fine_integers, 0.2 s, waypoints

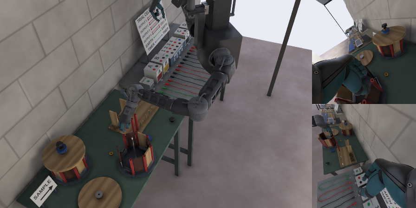R 252 -321 496, -38 28 -88, 92 6 -38, 13, tips 15 27 125, 15 66 126, 6 43 74, -10 40 66. L 644 297 219, 7 -5 -100, -65 -76 -1, 33, tips 15 -24 124, 24 -71 126, 6 -72 125, -10 -41 66. Base. Camera 669 1364 1434, -14 -69 -71, -97 25 -6
25217,-32056,49636,-18756,-18753,1051,1280,1535,2696,12467,1533,6643,12553,649,4309,7362,-997,4023,6569,64421,29677,21930,29240,-10827,1217,3316,1487,-2351,12434,2366,-7135,12559,629,-7200,12529,-982,-4054,6619,0,0,0

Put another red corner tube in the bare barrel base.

25216,-32045,49619,-18756,-18755,1056,1282,1527,2659,12462,1518,6615,12549,641,4327,7299,-1000,4038,6528,62892,26725,21427,27388,-14912,757,2822,1587,-2951,12334,2366,-6735,12459,629,-6900,12429,-982,-4054,6319,2,-2,0
